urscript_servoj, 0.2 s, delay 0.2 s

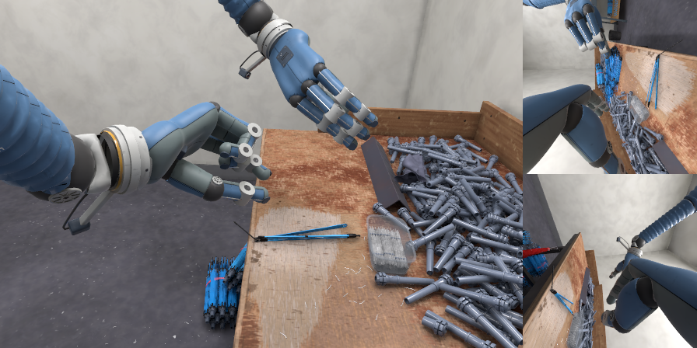R joints 97 0 46 97 -23 54 -93, 720 226 910, 84 18 -50, 3 92 38, 9, tips 27 50 198, 29 99 200, 11 70 120, -18 65 106. L joints 116 28 -2 72 -103 48 -20, 897 448 950, 82 0 -57, 2 100 3, 154, tips 26 17 196, 37 -167 198, 7 -168 200, -22 -169 194. Torso joints 289. Camera 749 -357 1219, -3 89 -45, 100 5 3
servoj([1.6844, 0.0024, 0.8001, 1.6863, -0.4003, 0.9374, -1.6227]) # right
rq_move(241) # right
set_thumb([0.027, 0.050, 0.198]) # right
set_index([0.029, 0.099, 0.200]) # right
set_middle([0.011, 0.070, 0.120]) # right
set_ring([-0.018, 0.065, 0.106]) # right
servoj([2.0304, 0.4879, -0.0340, 1.2628, -1.7930, 0.8428, -0.3474]) # left
rq_move(0) # left
set_thumb([0.026, 0.017, 0.196]) # left
set_index([0.037, -0.167, 0.198]) # left
set_middle([0.007, -0.168, 0.200]) # left
set_ring([-0.022, -0.169, 0.194]) # left
set_torso([0.289])

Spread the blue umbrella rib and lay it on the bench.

servoj([1.6139, 0.0027, 0.9313, 1.6339, -0.3048, 0.7982, -1.9865]) # right
set_index([0.029, 0.100, 0.200]) # right
set_middle([0.011, 0.070, 0.119]) # right
servoj([2.0290, 0.4879, -0.0335, 1.2617, -1.7932, 0.8434, -0.3467]) # left
set_index([0.037, -0.167, 0.199]) # left
